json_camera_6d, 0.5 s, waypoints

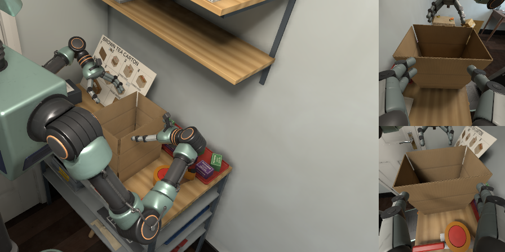R -143 18 1289, -66 -13 74, 73 -37 58, 126, tips 0 -75 145, 12 74 146, -12 74 147. L -327 -129 1400, 57 82 -3, -65 43 -62, 100, tips 0 59 145, 12 -58 146, -12 -58 146. Base. Camera 1178, 16 -73 -67
{"right": {"position": [-0.143, 0.018, 1.289], "rotation": [-0.201, -0.921, -0.333, 0.726, -0.368, 0.581], "gripper": 0.126, "thumb": [0.000, -0.075, 0.145], "index": [0.012, 0.074, 0.146], "middle": [-0.012, 0.074, 0.147]}, "left": {"position": [-0.327, -0.129, 1.400], "rotation": [0.497, -0.376, -0.782, -0.654, 0.431, -0.622], "gripper": 0.100, "thumb": [0.000, 0.059, 0.145], "index": [0.012, -0.058, 0.146], "middle": [-0.012, -0.058, 0.146]}, "base": [0.000, 0.000, 0.000]}

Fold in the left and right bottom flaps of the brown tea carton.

{"right": {"position": [-0.142, 0.001, 1.277], "rotation": [-0.194, -0.921, -0.338, 0.724, -0.367, 0.584], "gripper": 0.126, "thumb": [0.000, -0.075, 0.145], "index": [0.012, 0.074, 0.147], "middle": [-0.012, 0.074, 0.147]}, "left": {"position": [-0.322, -0.142, 1.387], "rotation": [0.503, -0.361, -0.785, -0.655, 0.434, -0.619], "gripper": 0.100, "thumb": [0.000, 0.059, 0.145], "index": [0.012, -0.058, 0.146], "middle": [-0.012, -0.058, 0.146]}, "base": [0.000, 0.000, 0.000]}
